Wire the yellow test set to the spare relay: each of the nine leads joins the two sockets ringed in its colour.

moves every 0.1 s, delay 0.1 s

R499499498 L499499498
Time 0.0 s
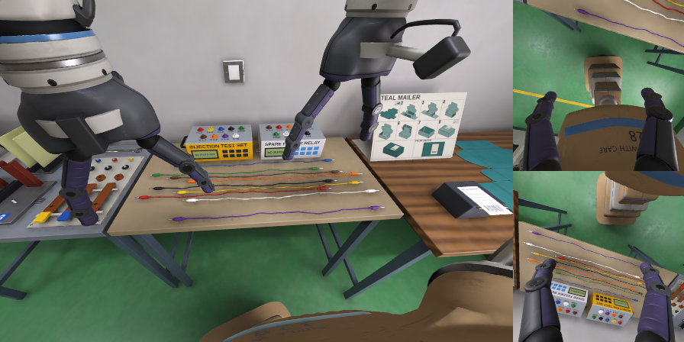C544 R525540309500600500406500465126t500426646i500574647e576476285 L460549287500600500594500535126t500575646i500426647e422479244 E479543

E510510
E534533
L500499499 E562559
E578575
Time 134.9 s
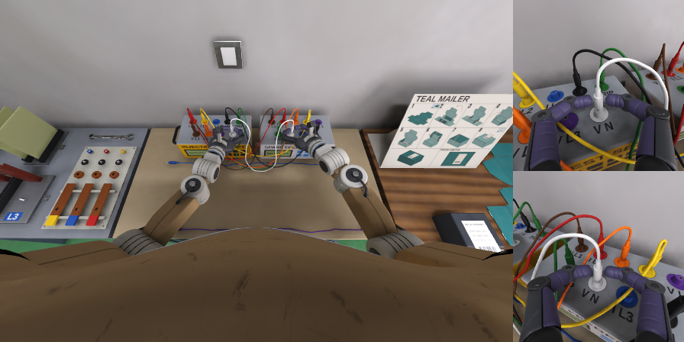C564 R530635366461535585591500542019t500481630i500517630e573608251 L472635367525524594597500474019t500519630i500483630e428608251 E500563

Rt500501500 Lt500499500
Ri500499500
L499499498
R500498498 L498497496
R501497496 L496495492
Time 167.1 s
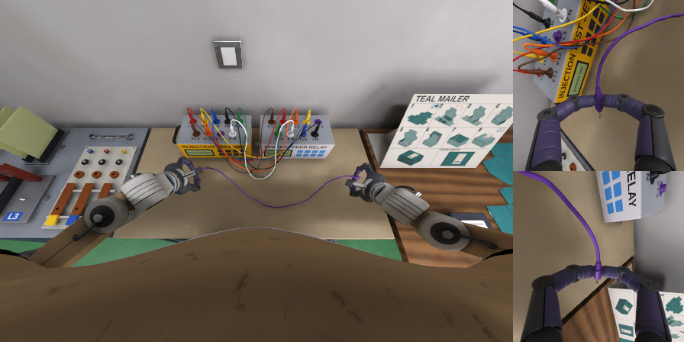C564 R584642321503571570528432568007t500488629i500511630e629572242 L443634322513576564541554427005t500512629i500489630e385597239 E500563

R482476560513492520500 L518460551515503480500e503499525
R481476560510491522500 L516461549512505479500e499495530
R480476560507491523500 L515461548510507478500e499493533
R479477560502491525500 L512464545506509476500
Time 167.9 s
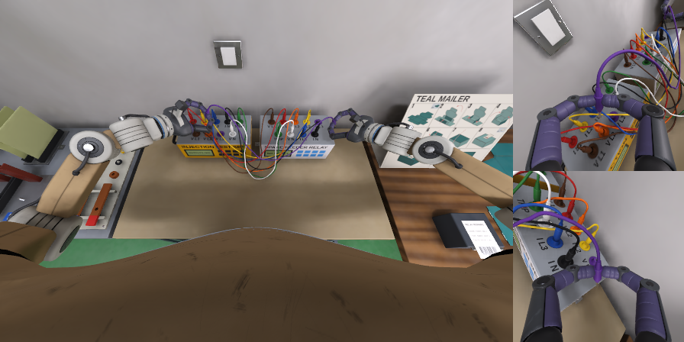C564 R567626367453546575555449566006t500488629i500510630e621576264 L457606358558539571560538430005t500511629i500489630e387594261 E500563

R483492534483497525500 L503512516489509478500t500484489i500525481
R486498523483499521500t500517487i500472477 L502530510489507481500t500487492i500521486
R489502515484500518500t500514490i500476482 L503544507490505485500t500491495i500516491
R494504507489501511500t500511493i500481487 L503542503494503491500t500492496i500514492
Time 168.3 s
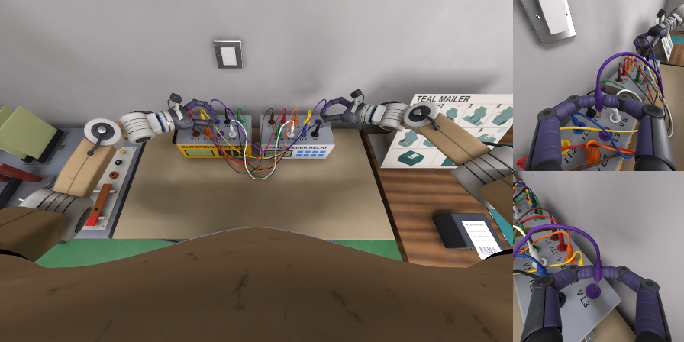C564 R560623382433541561564491577006t500488629i500510630e607574283 L459613365578526558558506419006t500512629i500489630e392592270 E500563

R498501502495501504500t500508496i500486491 L501527500t500492495i500514491
R500500498 L500514498
R500500497 L500506498t500490494i500515491
L501502499
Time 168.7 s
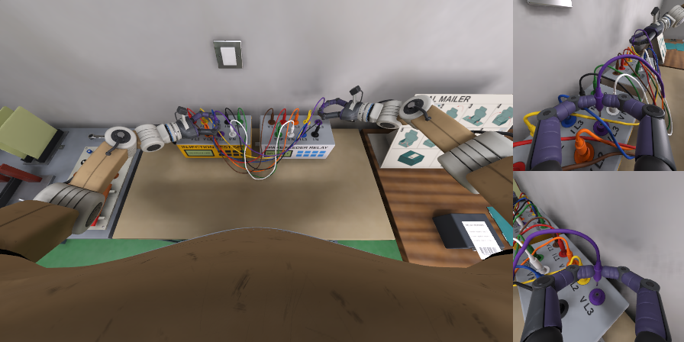C564 R559624383430541559565500576006t500487630i500511630e601572289 L460624366580524555557500418006t500512629i500489630e396592273 E500563

hold
hold
hold
hold
hold
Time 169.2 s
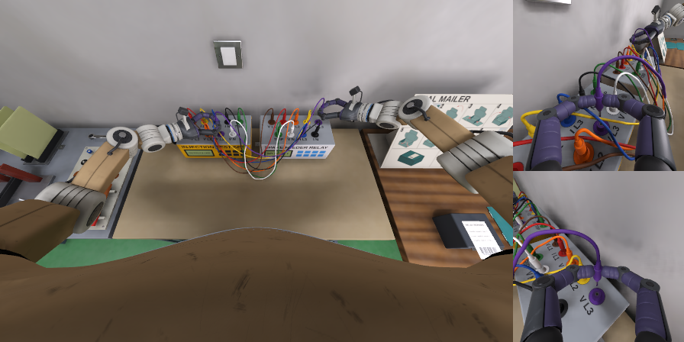C564 R559625383430541559565500576006t500487630i500511630e601572289 L460624366580524555557500418006t500512629i500489630e397592274 E500563

hold
R499497497 L499498498
R499497496
hold
L500498498
hold
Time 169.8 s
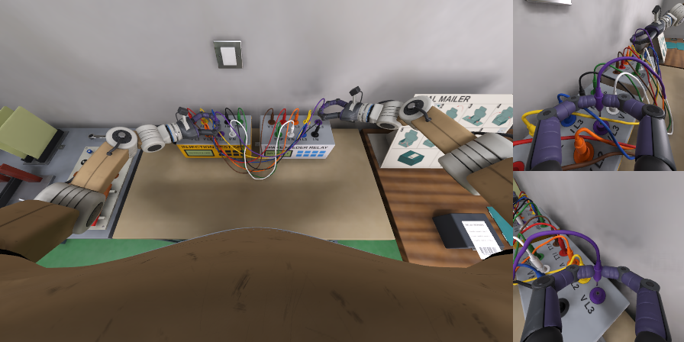C564 R559625383430541559565500576007t500487630i500511630e602572289 L460624366580524555557500418006t500512629i500489630e397592273 E500563

hold
hold
R502503497 L500505498
R504509497 L501511497
R503511497 L501512498
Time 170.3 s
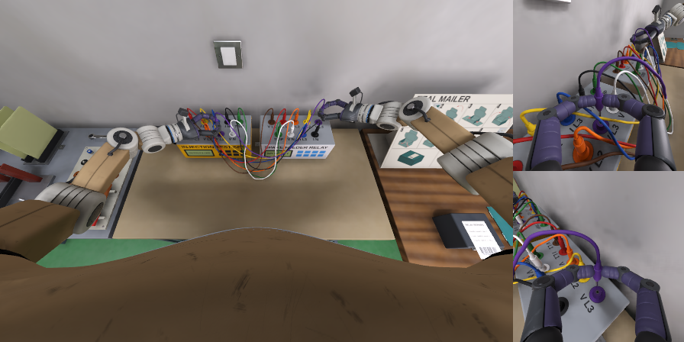C564 R560626383430541559565500576007t500487630i500511630e601572289 L460626366580524555557500418006t500512629i500489630e397592274 E500563

R501509498 L500510499
R499507498 L499507499
R500505498 L499506498
R500504496 L499505497
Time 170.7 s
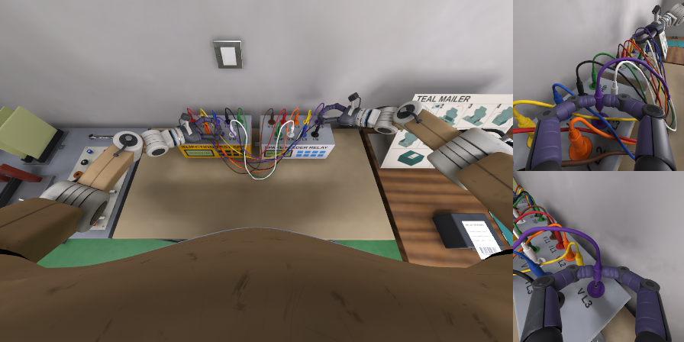C564 R560630383430541559565500576007t500487630i500510630e597572292 L460630366580524555557500418006t500512629i500489630e398592275 E500563

R500504495 L499505497t500488493i500518489
Rt500509494i500484490 Lt500486492i500521486
Rt500511493i500481487 Lt500484490i500524483
Rt500513491i500479484 L500501498499500500500t500483488i500526480
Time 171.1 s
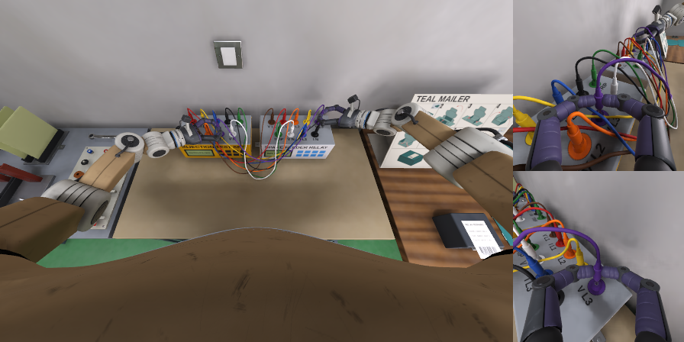C564 R561632383430541559565500576007t500487629i500510630e596572293 L460631366580524555557501418006t500512629i500489630e399592275 E500563

Rt500515490i500476482 Lt500481486i500529477
Rt500518487i500473477 Lt500480486i500530476
R499502497t500519486i500472476 L499503498
R499505497 L499506497
R499508497t500518487 L499509497
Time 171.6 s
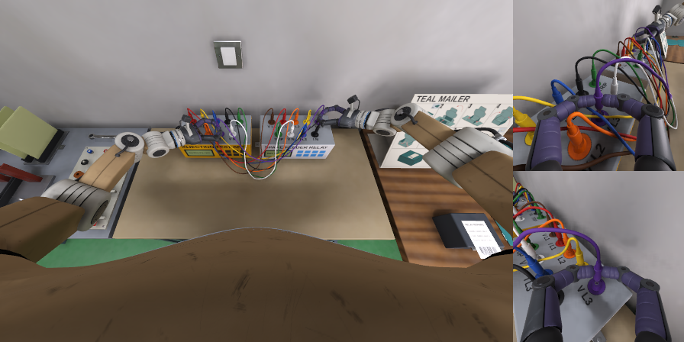C564 R560632383430541559565500576006t500488629i500511630e595572293 L460632366580524555557500418006t500511630i500489630e399592276 E500563

R500509497 L499511497
R500512497 L499511498
R501513497 L499513498
R500511497 L498514497
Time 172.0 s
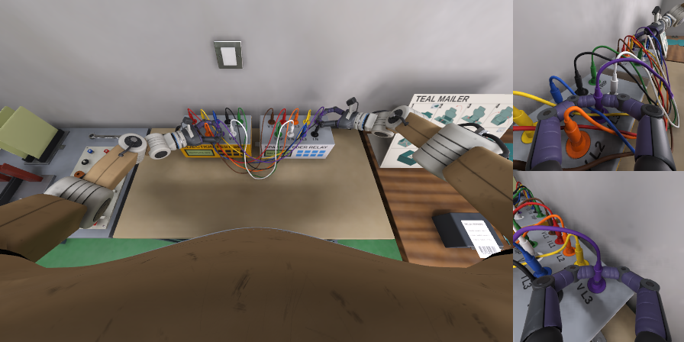C564 R561635383430540559564500577006t500488629i500511630e590572296 L460634367580523555557501418005t500511630i500489630e401592278 E500563

R500513497 L498515497
hold
hold
Ri500472478
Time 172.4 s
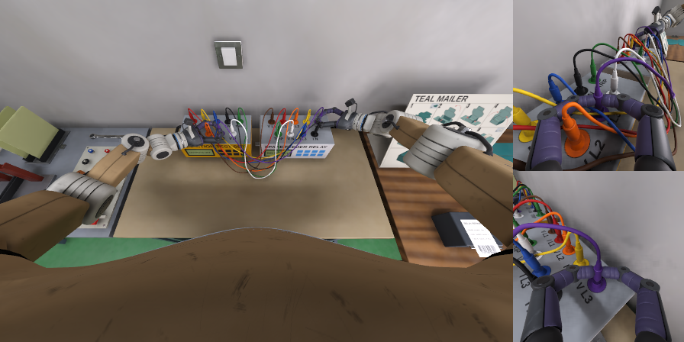C564 R561635385430540559564499577006t500488628i500511629e587573298 L460635368580523555557501418005t500511630i500489630e402591281 E500563

L498512497
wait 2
R501509497498501500500e505502496 L498508497
R501503497e515500494 L498504497
R501500497e519500492 L498500498
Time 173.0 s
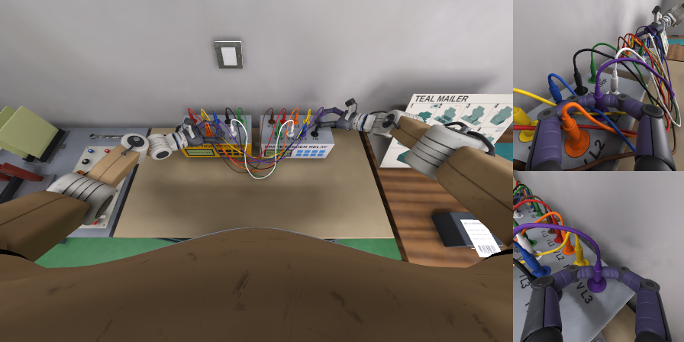C564 R561635384430540559564500576006t500488628i500510629e588573298 L460635367580523555557501418005t500511630i500489631e402591280 E500563

R500497497e516500493 L498498497
R500496497e509500496 L498497497
Re503499499
R500497497
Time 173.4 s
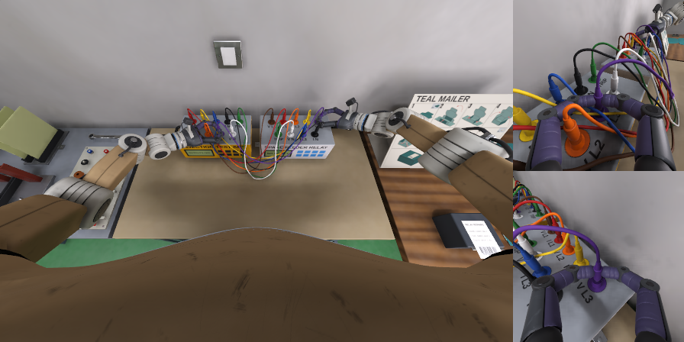C564 R560635383430541559565501576006t500488629i500510629e594573293 L460635366580525555557500418005t500511630i500489631e400592277 E500563

hold
R499497497
hold
hold
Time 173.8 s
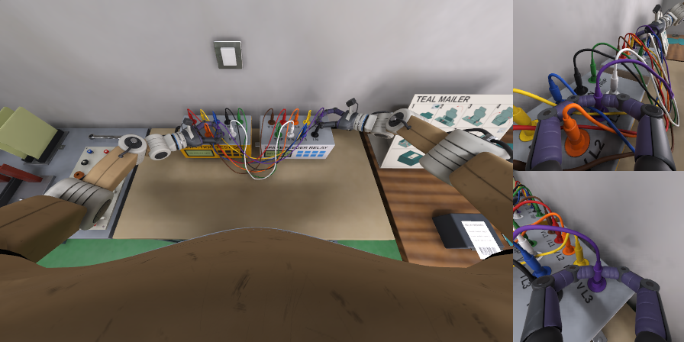C564 R560635382430541559565500576006t500488629i500510630e595573292 L460635365580525555557500418005t500511630i500489631e400592276 E500563

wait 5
Ri500473479 Lt500480484i500531474
Rt500509494i500485491 Lt500483487i500528478
Rt500499500i500499500 Lt500493494i500514490
Rt500498500i500502500 Lt500504500i500498498
Rt500496500i500504500 Lt500508500i500493500
Rt500495500i500507500 Lt500508501i500492500
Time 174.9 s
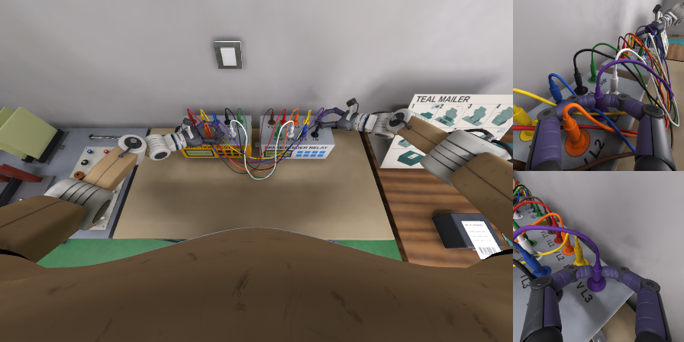C564 R561635382430541559565500576008t500486629i500511630e595573292 L460635365580524555557500418006t500512630i500489631e400592276 E500563

Rt500494501i500508501 Lt500506500i500492500
Rt500498501i500505501 Lt500502500i500494500
Lt500499500
Lt500499500i500497501
